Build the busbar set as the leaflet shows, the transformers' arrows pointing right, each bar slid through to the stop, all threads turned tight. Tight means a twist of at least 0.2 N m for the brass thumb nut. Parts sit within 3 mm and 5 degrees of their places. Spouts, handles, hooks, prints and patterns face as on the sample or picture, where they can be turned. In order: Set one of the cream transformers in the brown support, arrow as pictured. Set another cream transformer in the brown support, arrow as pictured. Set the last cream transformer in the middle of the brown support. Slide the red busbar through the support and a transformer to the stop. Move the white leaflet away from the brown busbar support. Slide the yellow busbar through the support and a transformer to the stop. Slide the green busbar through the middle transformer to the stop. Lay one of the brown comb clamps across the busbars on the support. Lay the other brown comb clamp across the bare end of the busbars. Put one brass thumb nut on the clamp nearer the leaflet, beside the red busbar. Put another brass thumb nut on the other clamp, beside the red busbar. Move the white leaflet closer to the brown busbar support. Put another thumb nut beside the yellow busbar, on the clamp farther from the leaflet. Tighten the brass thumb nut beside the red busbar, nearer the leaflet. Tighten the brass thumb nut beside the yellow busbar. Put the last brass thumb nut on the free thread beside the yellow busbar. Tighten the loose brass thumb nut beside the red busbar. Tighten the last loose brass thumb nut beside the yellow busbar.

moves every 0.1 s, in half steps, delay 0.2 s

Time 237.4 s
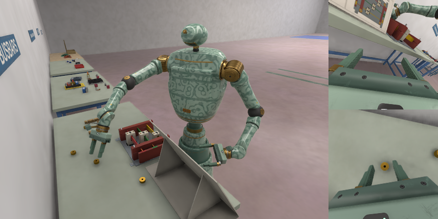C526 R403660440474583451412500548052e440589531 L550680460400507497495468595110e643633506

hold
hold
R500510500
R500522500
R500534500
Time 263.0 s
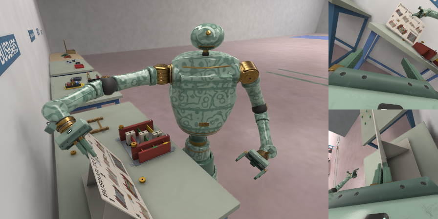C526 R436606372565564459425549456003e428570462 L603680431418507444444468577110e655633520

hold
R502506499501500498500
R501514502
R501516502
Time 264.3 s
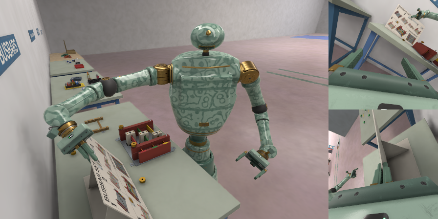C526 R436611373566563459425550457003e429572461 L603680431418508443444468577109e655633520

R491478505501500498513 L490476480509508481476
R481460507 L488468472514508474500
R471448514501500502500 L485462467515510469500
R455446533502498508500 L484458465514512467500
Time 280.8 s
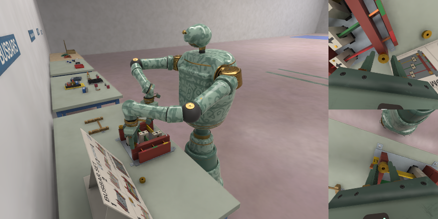C526 R473649519500600500587500450027e448570582 L457651447500600500481500402044e527593429

L501498502
R500504500500506500500 L501498502500506500500
R500504500500542500500 L501500502500544500500
R499504498500582500500 L501502502500582500490
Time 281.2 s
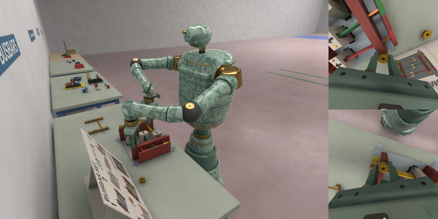C526 R473649519500600500586500449027e448570582 L457651447500600500479499402027e527593429

R499504498500598500500 L501502502500600500500
R499504498500602500500e503538512 L501502502500604500500
R500504500500602500500 L501502502500604500500
R500504500500602500500 L501502502500604500500
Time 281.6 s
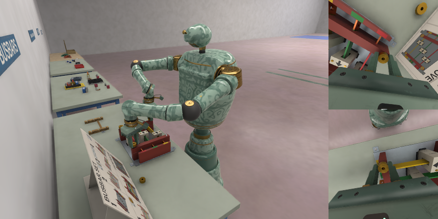C526 R473649518500600500534500406027e448576584 L457651447500600500421500438027e526590428

R500504500500604500500 L501502502500604500500
R498504501500602500500 L501502502500602500500
R498504501500602500500 L501502502500602500500
R499504502500604500500 L503502503500602500500
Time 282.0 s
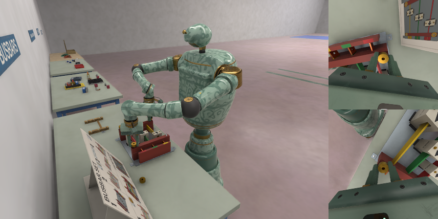C526 R473650518500600500459500409027e449583585 L457651447500600500401500513027e525585427

R501504502500604500500 L503502503500604500500
R501504502500604500500 L503502503500604500500
R501504502500602500500e510540508 L503502503500604500500
R501504502500602500500 L502504501500602500500
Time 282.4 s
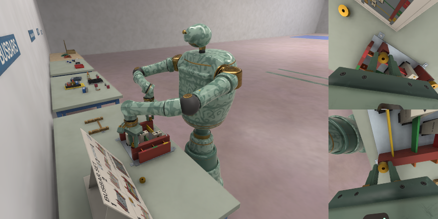C526 R473650518500600500407500465027e451589587 L456651447500600500439500579027e525582427

R501504502500602500500 L502502501500602500500
R501504502500602500500 L502502501500602500500
R501504504500604500500e507516502 L502504501500602500500
R503504503500602500500e502504501 L502504501500602500500
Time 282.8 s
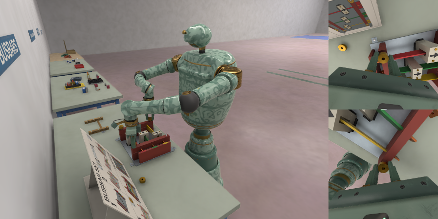C526 R472650518500600500408500540027e453596588 L456651447500600500513500599027e524579427

R502504501500602500500e500500500 L502504501500602500500
R502504501500602500500e500500500 L502504501500604500500
R502504501500602500500e502504499 L502504501500604500500
R502504501500602500500e502504499 L502504501500602500500
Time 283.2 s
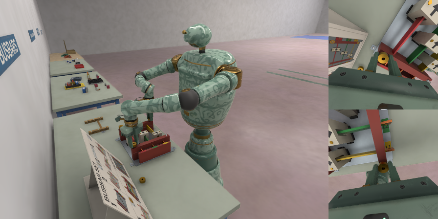C526 R472650518500600500463500593027e453596588 L457651447500600500580500560027e523576427

R504504501500602500500e500502500 L502504501500602500500
R504504501500602500500e500502500 L502504501500602500500
R504504501500602500500e502504499 L502504501500602500500
R504504499499602498500e502504501 L502502499500604500500
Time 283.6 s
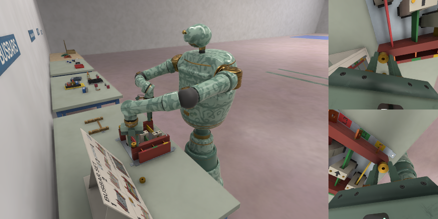C526 R472650518499600500539500592027e453596588 L457651447500600500599500487027e523574427

R504504499499602498500e500502500 L502502499500604500500
R504504499500596500500 L500502500500596500500
R502504499500560500500 L501502502500558500500
L501502502500520500500
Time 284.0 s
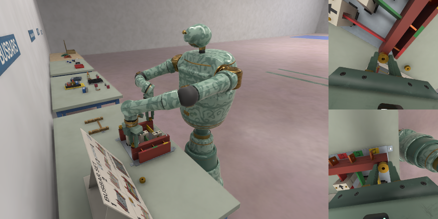C526 R472650519499600500591500540027e453597588 L457651447500600500562500422027e523573428

hold
hold
R501504498500500500511 L500502500500500500511
hold
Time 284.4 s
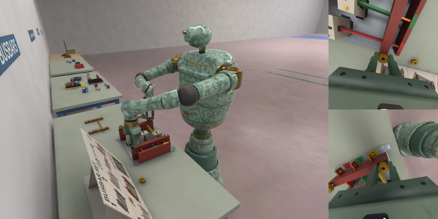C526 R472650519499600500595500532027e454598588 L457651447500600500555499416027e522572428

R502502499 L500502500500498500500
hold
R502498501500494500500 L502498501500492500500
R502498499500454500500 L502496501500456500500
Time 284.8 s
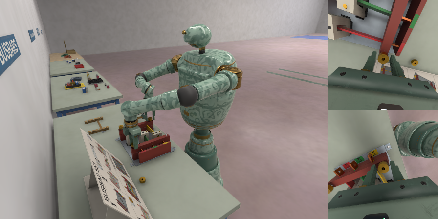C526 R472650518500600501595500532038e454598588 L457652447500600500555499416038e522573428

R500496500500412500500 L502496499500418500500
R500496500500394500500 L502498499500402500500
R501498502499392498500 L500498500500398500500
R501498502499392498500 L500498500500396500500
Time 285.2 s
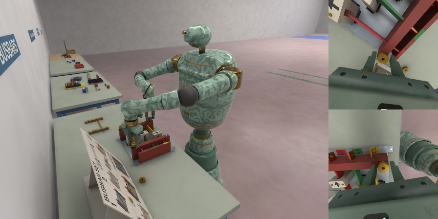C526 R473650518499600500563500577038e452593587 L457651447501600500589499455038e523573428

R500498500500392500500 L500500500500398500500
R500498500500392500500 L501500502500398500500
R502498499500392500500 L501498502500398500500
R502500499500392500500 L502498499500398500500
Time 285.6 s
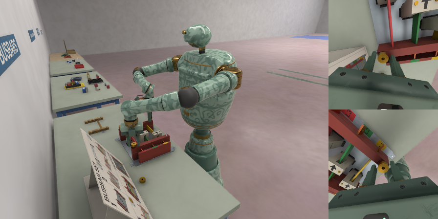C526 R472650518500600500485500599038e450586586 L457651447501600500595499532038e523575428

R501500502500392500500 L502500499500398500500e505516497
R501498502500394500500 L500500500498398501500
R502498499500394500500 L500500500498398501500
R500498500500392500500 L501498502500398500500
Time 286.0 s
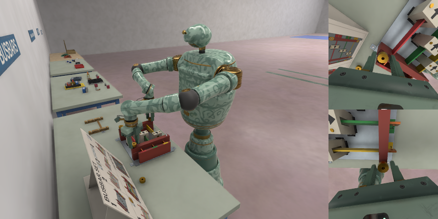C526 R473650519500600501417499556038e449579584 L457651447501600500545500589038e524578427

R500500500499392498500 L502500501500398500500
R502500499499392498500 L502500499500398500500
R500498500500392500500 L500500500500396500500
R500498500500392500500 L500500500500396500500
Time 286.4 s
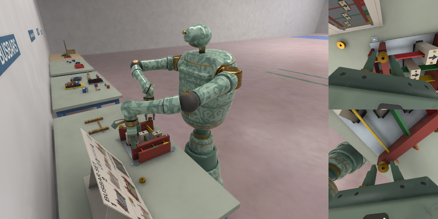C526 R472650518500600500403500477038e448572582 L457651447501600500468500595038e524580427

R501500502500390500500 L501498502500398500500
R501500502500392500500 L502498499500398500500e502522501
R502498499500392500500 L502500499500398500500
R502498499500392500500 L502500499500398500500
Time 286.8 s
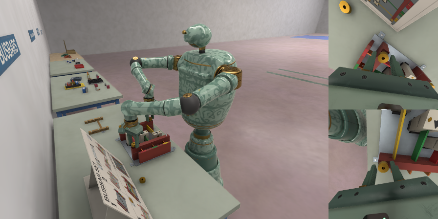C526 R472650519499600500452500412038e448566580 L457651447500600500410500544038e525584427

R502498499500392500500 L501500502500398500500
R500498500500392500500 L501500502500398500500
R500500500500392500500 L501500502499398498500
R500500500502392499500 L500498500499398498500
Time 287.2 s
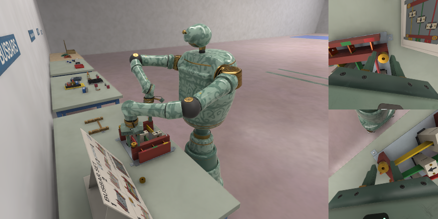C526 R472650518499600500532500405038e449560577 L457651447500600500405500468038e526587427

R501498502502400499500 L500498500500398500500
R500498500500438500500 L502500499500398500500
L502500501500404500500
R502500499500498500500 L501500502498442501500
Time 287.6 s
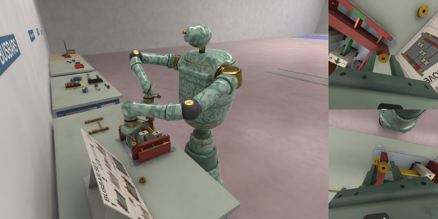C526 R472650518500600500585500447038e450555574 L457651447500600500456500410038e526591428

R502500501500500500500 L500498500500480500500
R501498502
R500498500500500500483 L502500499500500500483
hold
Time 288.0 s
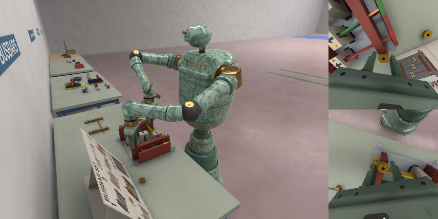C526 R472650518500600500585500448038e450555574 L456651447500600500482500402038e526592429

hold
hold
R500500500500508500500 L501498502500510500500
R500500500500546500500 L501498502500548500500
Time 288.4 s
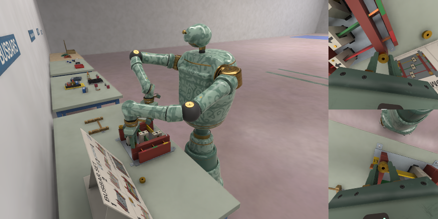C526 R472650518500600500585500448027e450555574 L457651447500600500482500402027e526592429

R500500500500588500490 L501498502500588500490
R500500500500606500500 L501498502500604500500
R500500500500608500500 L501498502500608500500
R500500500500608500500 L501500502500608500500
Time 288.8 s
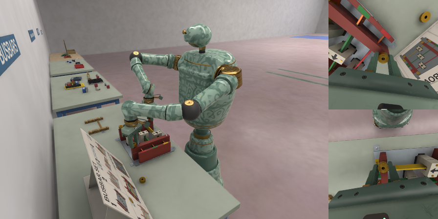C526 R472650518500600500545500411027e449559576 L457651447500600500432500427027e526589428

R500500500500608500500 L501500502500608500500
R500500500500608500500 L502498501500608500500
R500500500501608502500 L502498501500608500500
R501500502501608502500 L502498501500608500500
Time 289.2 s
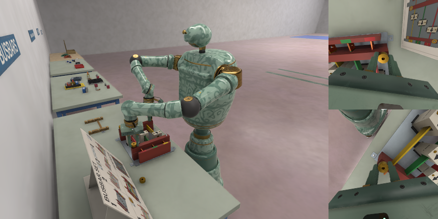C526 R472650518500600500464500407027e448565579 L457651447500600500400500501027e525585427

R501500502500608500500 L502498501500608500500
R501500502500610500500 L502498501500608500500
R501500502500608500500e500522508 L502498501500608500500
R501500502500608500500 L502498501500608500500
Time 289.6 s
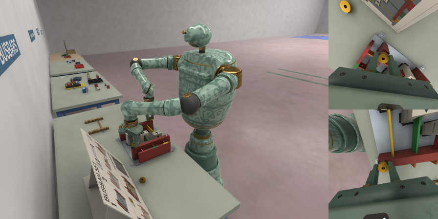C526 R472650518500600500407500464027e448571582 L457651447500600500433500574027e524581427

R501500502500608500500 L502500501500608500500
R501500502500608500500 L502498501500608500500
R502500501500608500500 L502498501500608500500
R502500501500608500500 L502498501500608500500
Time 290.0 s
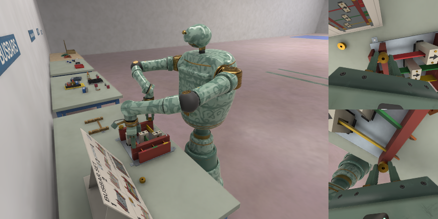C526 R472650518500600500410500544027e448577584 L457651447500600500510500599027e524578427

R502500501500608500500 L502498501500608500500
R502500501500608500500 L502498501500610500500
R502500499500608500500 L502498501500608500500
R502500499500608500500 L502498501500608500500
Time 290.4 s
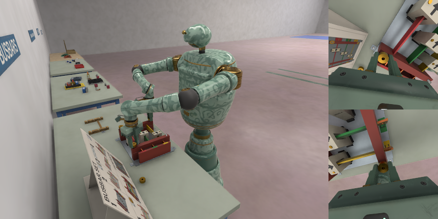C526 R472650518500600500473500596027e450584586 L457651447500600500581500559027e523575427

R502500499500608500500 L502498501500608500500e500498500
R502500499500608500500 L502498501500608500500
R502500499500608500500 L502498501500608500500
R502500499500608500500 L502498501500608500500
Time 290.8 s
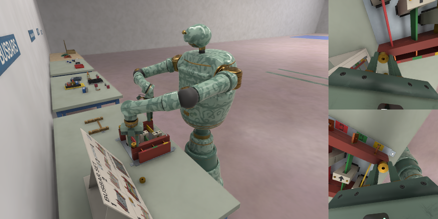C526 R472650518500600500553500585027e452592587 L457651447500600500598500480027e523574427

R502500499500608500500 L502498501500608500500
R502500499500608500500 L502498501500610500500
R502500499500600500500 L501498502500602500500
R502500499500562500500 L501498502500562500500
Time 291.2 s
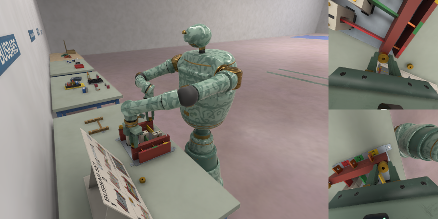C526 R472650518500600500598500518027e454599588 L457651447500600500551500414027e523572428

hold
L502498501500504500500
L502498501500500500500
R502500499500500500512 L501498502500498500512
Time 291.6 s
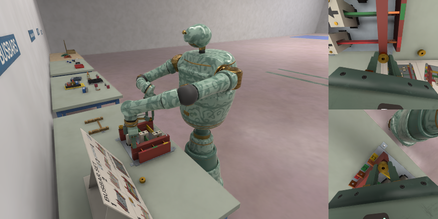C526 R473650518500600501600500490027e455602588 L457651447500600500525500403027e522572428

hold
hold
L501500498
R501498502500492500500 L501500498500492500500
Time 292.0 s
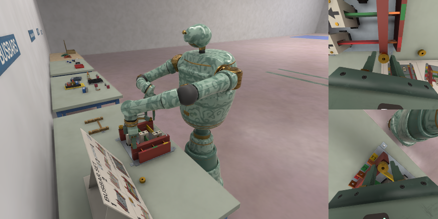C526 R473650518500600501600500490039e455602588 L457651447500600500526500403039e522572428

R501498502500454500500 L502498499500454500500
R500500500500412500500 L501498502500414500500
R500500500500396500500 L501500502500396500500
R500498500500394500500 L500500500500392500500
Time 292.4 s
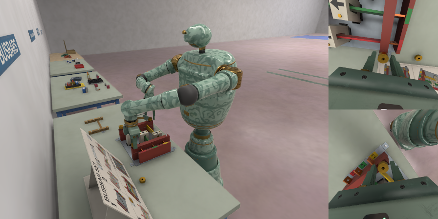C526 R473650518500600500597500525039e454599588 L457651447500600500557499418039e522572428

R502498501500392500500 L502498499500390500500
R502498501499394498500 L502498499500392500500
R500498500499394498500 L501498502500392500500
R500500500500392500500 L500500500500392500500
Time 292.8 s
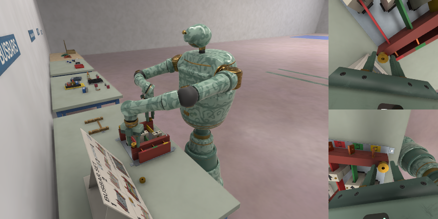C526 R473650518500600500548500588039e451591587 L457651447501600500599499487039e523574428

R501500502500392500500 L501500502500392500500e505518497
R502498501500394500500 L501500502500392500500
R502498499500394500500 L502498499500392500500
R500498500500394500500 L502498499500392500500
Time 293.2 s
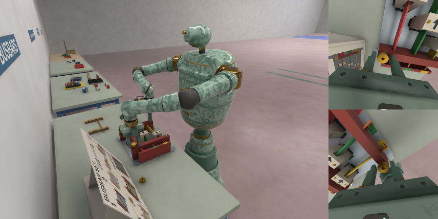C526 R473650519500600500468500595039e450584586 L457651447501600500577499564039e523577427

R500498500500392500500 L501500502500392500500
R500498500500392500500 L500500500498392501500
R500498500500394500500 L502500499500392500500
R502500499500394500500 L502498499500392500500
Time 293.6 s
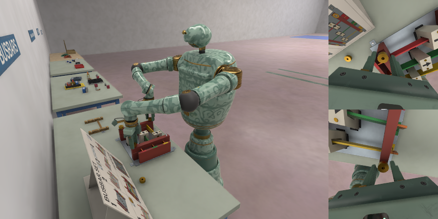C526 R472650518500600501409499541039e448577584 L457651447501600500504500600039e524579427

R502500499499392498500 L500498500500390500500
R501498502499392498500 L501500502500392500500
R501498502500394500500 L501500502500392500500
R502498499500394500500e500464485 L500498500500392500500
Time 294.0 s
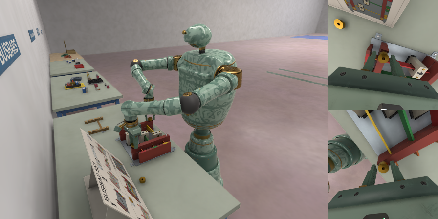C526 R472650518500600500408500461039e448571582 L457651447500600500429500570039e525582427

R502498499500392500500 L502500499500392500500
R500500500500392500500 L502500499499392498500e503524505
R500500500500394500500 L501498502500392500500
R500498500500394500500 L501498502500392500500
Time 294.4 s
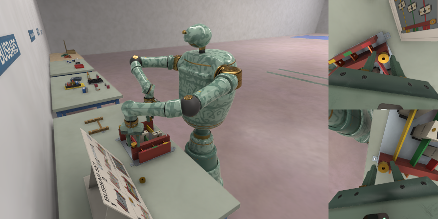C526 R473650518500600500466500406039e448564578 L457651447500600500400500495039e526586427

R501498502500394500500 L500500500500392500500
R501498502500394500500 L500500500500392500500
R502500499502394499500 L500500500500392500500
R502500499502400499500 L502500499500400500500
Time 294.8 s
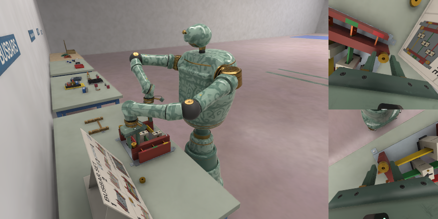C526 R472650518500600500546500411039e449558576 L457651447500600500437500422039e526590428

R500498500500438500500 L502500499500438500500
hold
R501500502500498500500
R501500502500500500483 L501498502500500500482
